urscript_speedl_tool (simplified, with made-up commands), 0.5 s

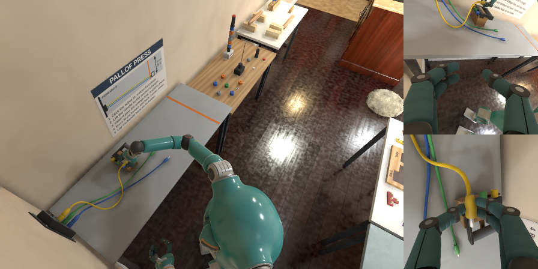R -409 1256 671, -47 88 7, -72 -43 55, 14, tips 0 -16 144, 12 15 147, -12 15 146. L -156 1242 216, -39 52 76, 75 -30 59, 40, tips 0 29 145, 12 -28 146, -12 -28 146. Base. Camera 1405, 4 81 58, 100 -4 0

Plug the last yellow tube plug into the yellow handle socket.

right: speedl(in_tool([0.139, 0.116, 0.149, -0.38, 0.05, -0.22]), a=5)
right: rq_move(255)
right: set_thumb([0.000, 0.000, 0.000])
right: set_index([0.000, 0.000, 0.000])
right: set_middle([0.000, 0.000, 0.000])
left: speedl(in_tool([0.000, 0.000, 0.000, 0.00, 0.00, 0.00]), a=5)
left: rq_move(175)
left: set_thumb([0.000, 0.000, 0.000])
left: set_index([0.000, 0.000, 0.000])
left: set_middle([0.000, 0.000, 0.000])
set_base([0.000, 0.000, 0.000])
